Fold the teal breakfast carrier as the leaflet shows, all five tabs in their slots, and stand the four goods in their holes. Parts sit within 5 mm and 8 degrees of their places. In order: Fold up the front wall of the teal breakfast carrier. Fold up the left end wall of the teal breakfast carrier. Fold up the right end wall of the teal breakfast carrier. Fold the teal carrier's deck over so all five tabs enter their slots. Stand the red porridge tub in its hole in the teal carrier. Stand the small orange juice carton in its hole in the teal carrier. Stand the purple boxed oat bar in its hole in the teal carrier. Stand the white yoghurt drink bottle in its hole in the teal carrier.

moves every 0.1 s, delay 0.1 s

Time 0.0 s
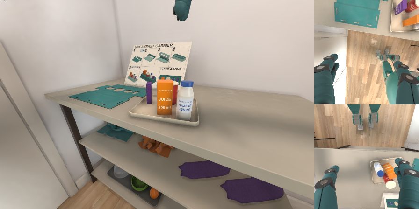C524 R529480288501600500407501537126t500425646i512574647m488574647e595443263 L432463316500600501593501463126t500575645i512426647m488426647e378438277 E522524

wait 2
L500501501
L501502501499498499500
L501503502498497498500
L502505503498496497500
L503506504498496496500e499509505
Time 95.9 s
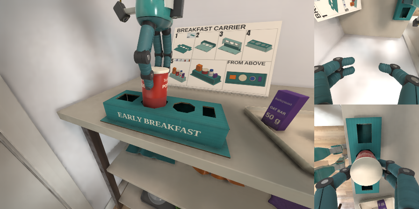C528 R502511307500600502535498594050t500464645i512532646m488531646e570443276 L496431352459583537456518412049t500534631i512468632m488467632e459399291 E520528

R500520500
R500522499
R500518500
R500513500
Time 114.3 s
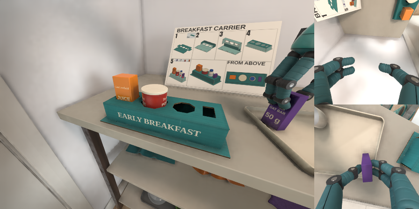C528 R573521299497600500400497496015t500484645i512516646m488516646e623453242 L496431351458583537456518412049t500534631i512468632m488467632e459399291 E520528

R496483500500501500500t500527486m500478491
R491461500500502500500t500526486e496480502
R476456498500506500500m500479491e490477509
R459465496499511500500t500525486i500479491e483480518
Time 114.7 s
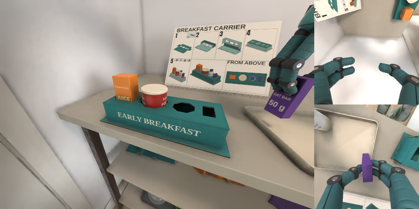C528 R570510299497600500400497498014t500485645i512515646m488516646e622449243 L496431352458583537456518412049t500534631i512468632m488467632e459399291 E520528

R448476496499514500500
R444484496500515500500
R442489496500515501500
R442492496499516501500e465489529
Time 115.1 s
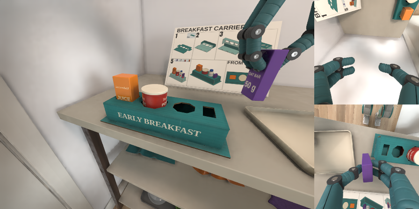C528 R548501297497600501402497519013t500485645i512516646m488516646e613443252 L496431352458583537456518412049t500534631i512468632m488467632e459399291 E520528

R455500496499513500500
R474507497500508500500
R489508499
R497504500500501501500
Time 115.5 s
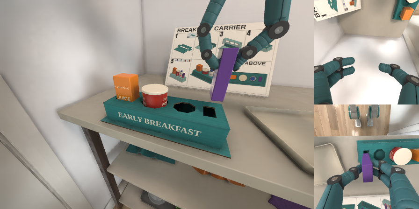C528 R531501296498600501406497535013t500485645i512516646m488516646e600440262 L496431352458583537456518412049t500534631i512468632m488467632e460399291 E520528

hold
hold
R500505500501501501500
R500510499502501501500
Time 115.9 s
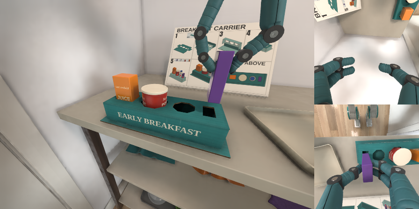C528 R531502296497600501406497535013t500485645i512516646m488516646e600441263 L496431351458583537456518412049t500534631i512468632m488467632e459399291 E520528

R501514499501501501500
R500515500
R500511500
R500507500
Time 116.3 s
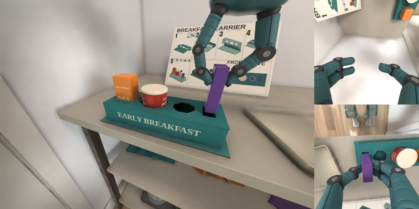C528 R531508296496600502407495536013t500485645i512516646m488516646e601444263 L496431352458583537456518412049t500534631i512468632m488467632e459399291 E520528

R500506500
R500506500
R500504500
hold
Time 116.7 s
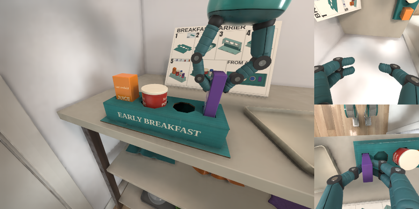C528 R531511296496600502407495536013t500485645i512516646m488516646e601445263 L496431352458583537456518412049t500534631i512468632m488467632e459399291 E520528

hold
hold
R500510500
R500520500
R500522499
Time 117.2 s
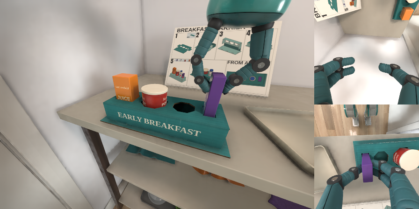C528 R531513296496600503407495536013t500485645i512516646m488516646e601447264 L496431351458583537456518412049t500534631i512468632m488467632e459399291 E520528

R500518500
R500514500
R500509500
R500504500
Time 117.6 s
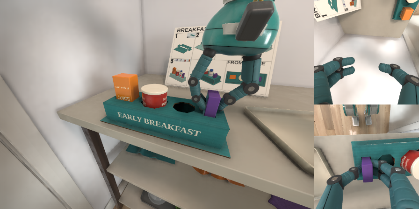C528 R531521296496600502407495536013t500485645i512516646m488516646e601452264 L496431352458583537456518412049t500534631i512468632m488467632e459399291 E520528

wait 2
Rt500513495i500489496m500489496
Rt500500501i500499500m500499500
Rt500498500i500501500m500501500
Rt500497500i500502500m500502500
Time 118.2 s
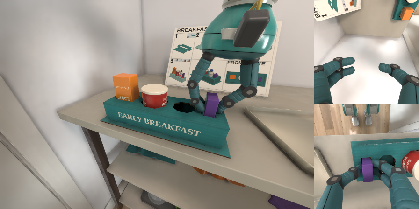C528 R531522296496600503407495536016t500484645i512517647m488517647e601452265 L496431351458583537456518412049t500534631i512468632m488467632e459399291 E520528

Rt500496499i500503499m500503499
Rt500491500i500508499m500508499
Rt500480501i500516500m500516500
Rt500469500i500522500m500522500
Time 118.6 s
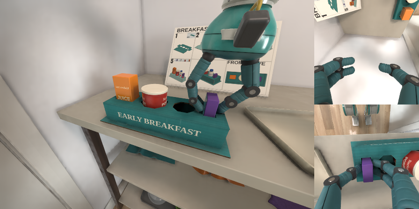C528 R531522296496600503407495536027t500479644i512523646m488523646e601452265 L496431352458583537456518412049t500534631i512468632m488467632e459399291 E520528

Rt500468499
Rt500486500i500510500m500510500
Rt500501500
Rt500507501
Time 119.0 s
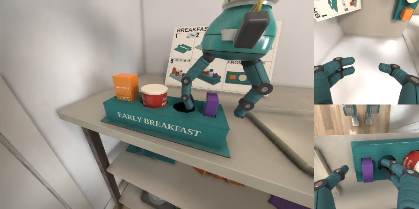C528 R531522296496600503407495536075t500449644i512542646m488542646e601452265 L496431352458583537456518412049t500534631i512468632m488467632e459399291 E520528

R500484500i500501500e501489498
R501457500500501500500e501473495
R513447496500508500500e510468486
R534459488499520500500e528475471
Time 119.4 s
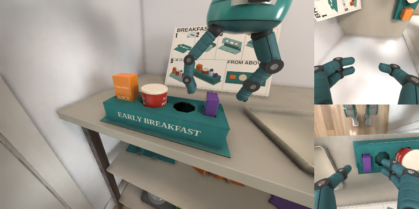C528 R531510296496600503408495538070t500456645i512543646m488542646e601446263 L496431352458583537456518412049t500534631i512468632m488467632e459399291 E520528

R552478481498529500500e538484460
R561491478499534500500
R564499477498537500500
R564500478498537500500
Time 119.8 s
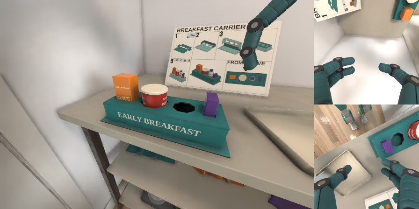C528 R554501287497600504434495575069t500456645i512543646m488542646e616439247 L496431352458583537456518412049t500534631i512468632m488467632e459399291 E520528

R564500478498537499500
R564500478498537499500
R564500478499537500500e516497441
R564501478499537500500e510495443
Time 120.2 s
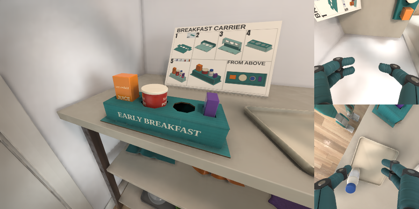C528 R583501278499600503484497599069t500456645i512543646m488542646e630439221 L496431352458583537456518412049t500534631i512468632m488467632e459399291 E520528

R554502481499531500500
R537504487499521499500
R520505494499512499500
R508503499
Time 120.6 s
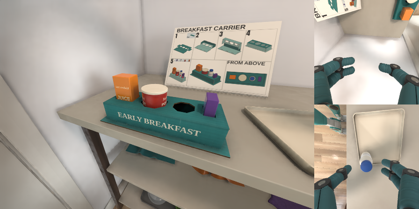C528 R603503270500600502524498597069t500456645i512543646m488542646e633438201 L496431351458583537456518412049t500534631i512468632m488467632e459399291 E520528

hold
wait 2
R500501500
R501503500
R502505500
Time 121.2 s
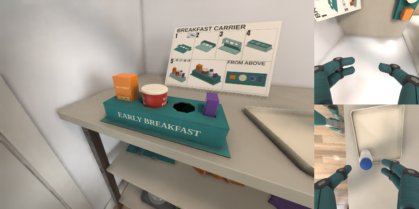C528 R604503270500600502526498596069t500456645i512543646m488542646e633438200 L496431352458583537456518412049t500534631i512468632m488467632e459399291 E520528

R502505500
R501505501
R500506500
R500506500
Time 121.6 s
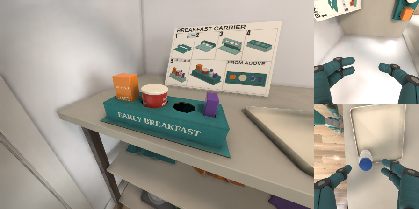C528 R605505270500600502526498596069t500456645i512543646m488542646e633439200 L496431351458583537456518412049t500534631i512468632m488467632e459399291 E520528

R500506500
R500506500
R500505500
R500505500
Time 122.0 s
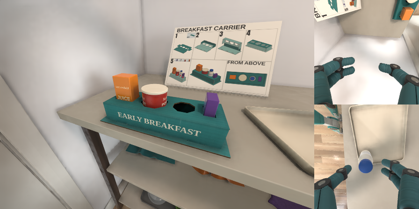C528 R605508270500600502526498596069t500456645i512543646m488542646e633439201 L496431352458583537456518412049t500534631i512468632m488467632e459399291 E520528

R500506500
R500506500
R499506500
R499506500
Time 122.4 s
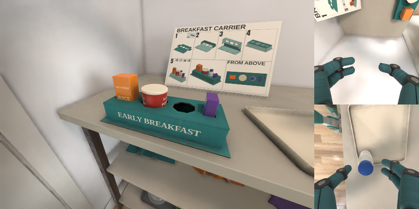C528 R605510270501600502526498596069t500456645i512543646m488542646e634440201 L496431352458583537456518412049t500534631i512468632m488467632e459399291 E520528

R500506500
R500505500
R500505500
R500506500
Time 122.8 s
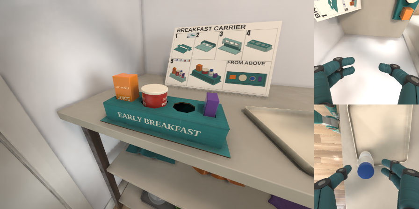C528 R605513270501600502526498596069t500456645i512543646m488542646e634441201 L496431352458583537456518412049t500534631i512468632m488467632e459399291 E520528

R500506500
R500505500
R500505500
R500506500
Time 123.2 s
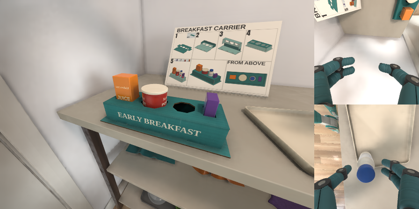C528 R605515270500600502526498596069t500456645i512543646m488542646e634441202 L496431352458583537456518412049t500534631i512468632m488467632e459399291 E520528

R500506500
R500506500
R500506500
R500505500
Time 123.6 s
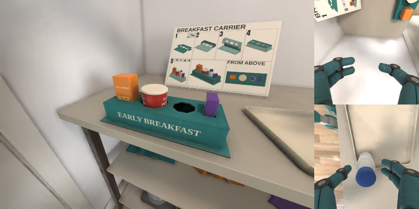C528 R605518270501600502526498596069t500456645i512543646m488542646e634442202 L496431352458583537456518412049t500534631i512468632m488467632e459399291 E520528

R500503500
hold
hold
Rt500502500i500498500m500498500
Rt500510500i500490500m500490500
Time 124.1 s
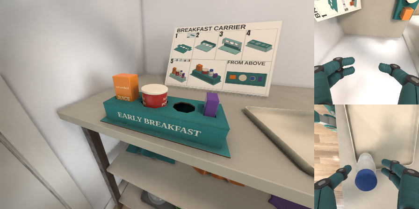C528 R605520270501600502526498596069t500456645i512543646m488542646e634443203 L496431352458583537456518412049t500534631i512468632m488467632e459399291 E520528

Rt500512500i500488500m500488500
Rt500512500i500488500m500488500
Rt500512500i500488500m500489500
Rt500505499i500496499m500496499
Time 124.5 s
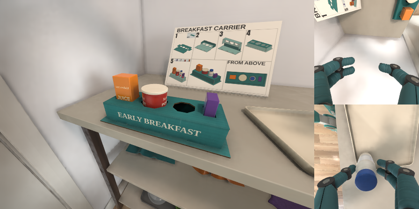C528 R605519270501600502526498596045t500468645i512530646m488530646e634443203 L496431352458583537456518412049t500534631i512468632m488467632e459399291 E520528

Rt500512497i500491498m500491498
Rt500522492i500484495m500484495
Rt500526490i500480494m500480494
R493483502
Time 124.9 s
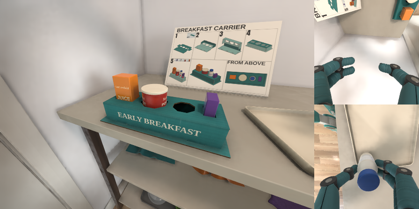C528 R605520270501600502526498596035t500474645i512527646m488526646e634443203 L496431352458583537456518412049t500534631i512468632m488467632e459399291 E520528

R483459506500501500500t500527489i500476493m500477493
R466456512i500477493
R449470517499501500500m500478493e492491541
R440480521499502500500t500526490i500478493m500479493e486491555
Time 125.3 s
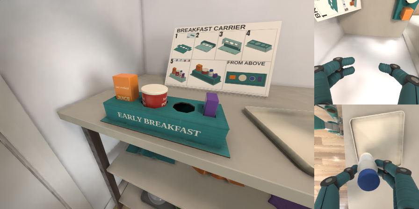C528 R594505274501600502527498596034t500474644i512526646m488525646e633440207 L496431351458583537456518412049t500534631i512468632m488467632e459399291 E520528

R438482522e481490557
R437483522500502501500t500524491i500480494m500480494e476491557
R437483521500502501500m500481494e470490556
R438484521500502500500e464490554
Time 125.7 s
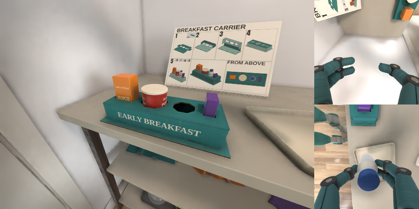C528 R567498284501600502530498595034t500474644i512526646m488525646e625436231 L496431351458583537456518412049t500534631i512468632m488467632e459399291 E520528

R438483522500503500500t500523491e459489550
R437487522e454489546
R437493522500502501500e450494543
R438502522e448499539
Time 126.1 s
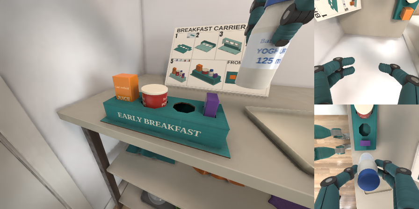C528 R539492293501600501533498594034t500474644i512526646m488525646e607431254 L496431351458583537456518412049t500534631i512468632m488467632e459399291 E520528

R441510521501501500500e448504534
R459518514e464509523
R483523506e486511511
R498518501e500508503
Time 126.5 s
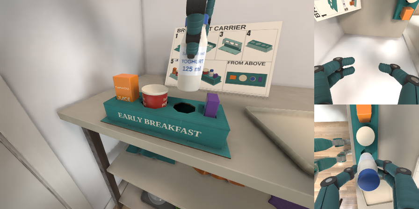C528 R518497300501600501535498594034t500474644i512526646m488525646e586433268 L496431352458583537456518412049t500534631i512468632m488467632e460399291 E520528

R502508500
hold
hold
R501505500
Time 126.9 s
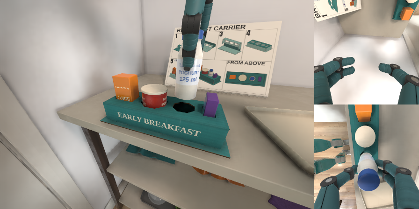C528 R518501300501600502535498594034t500474644i512526646m488525646e586435269 L496431351458583537456518412049t500534631i512468632m488467632e459399291 E520528

R501511501
R501514501
R500513500
R500510499
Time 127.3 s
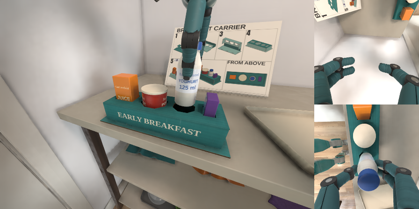C528 R518505301501600502535498594034t500474644i512526646m488525646e586437270 L496431352458583537456518412049t500534631i512468632m488467632e459399291 E520528

R500507500
R500506500
R500506500
hold
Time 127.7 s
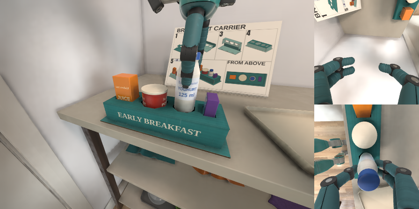C528 R518509301501600502535498594034t500474644i512526646m488525646e586439270 L496431352458583537456518412049t500534631i512468632m488467632e459399291 E520528

R500501500
hold
hold
R500510500
R500520500
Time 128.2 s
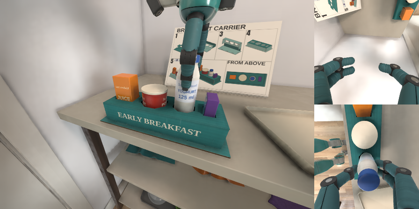C528 R518510301501600502535498594034t500474644i512526646m488525646e586440270 L496431351458583537456518412049t500534631i512468632m488467632e459399291 E520528

R500522500
R500517500
R500513499e499504501
R500509499
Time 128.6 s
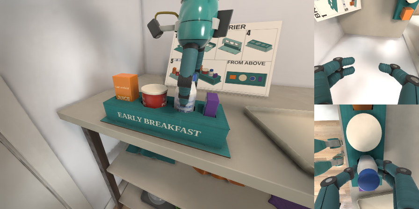C528 R518519301501600502535498594034t500474644i512526646m488525646e586444272 L496431352458583537456518412049t500534631i512468632m488467632e459399291 E520528

hold
R500502500
hold
hold
R500500500
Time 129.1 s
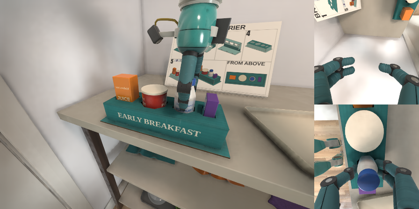C528 R518520301501600502535497594034t500474644i512526646m488525646e585445272 L496431351458583537456518412049t500534631i512468632m488467632e459399291 E520528

hold
hold
hold
R500500500
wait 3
Rt500516495i500485496m500486496
Rt500505499i500496499m500496499
Rt500499500i500501500m500501500
Rt500498500i500502500m500502500
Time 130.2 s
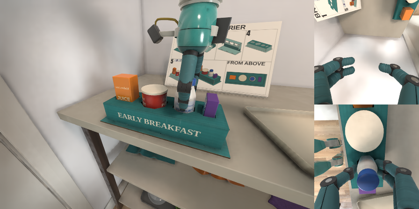C528 R518520301501600502535498594036t500473645i512526646m488526646e586445272 L496431351458583537456518412049t500534631i512468632m488467632e459399291 E520528

Rt500498500i500503500m500503500
Rt500496500i500505500m500505500
Rt500486500i500513500m500513500
Rt500484500i500515500m500516500
hold
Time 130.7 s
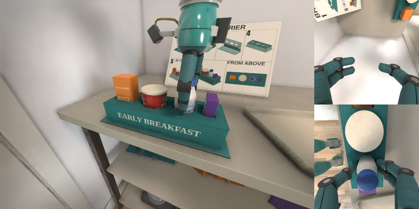C528 R518520301501600502535498594049t500466645i512533646m488533646e586445272 L496431351458583537456518412049t500534631i512468632m488467632e459399291 E520528

Rt500494500
hold
hold
R500495500
